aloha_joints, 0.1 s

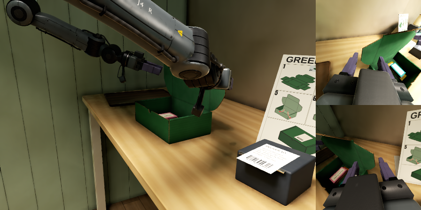R joints -11 26 -13 84 -22 12 12, 475 -205 187, 77 57 -31, 60 -80 1, 60. L joints -11 24 -20 86 -15 8 12, 471 153 186, 77 -55 -31, -58 -82 0, 60. Torso joints 670. Base. Camera -12 -736 322, 46 85 -28, 88 -48 0
[-0.193, 0.418, -0.348, 1.508, -0.257, 0.138, 0.216, 0.64, -0.195, 0.460, -0.234, 1.461, -0.390, 0.217, 0.211, 0.64, 0.670, 0.000, 0.000, 0.000]

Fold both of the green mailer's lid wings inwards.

[-0.167, 0.402, -0.359, 1.481, -0.256, 0.137, 0.209, 0.64, -0.169, 0.446, -0.245, 1.439, -0.392, 0.207, 0.211, 0.64, 0.669, 0.000, 0.000, 0.000]
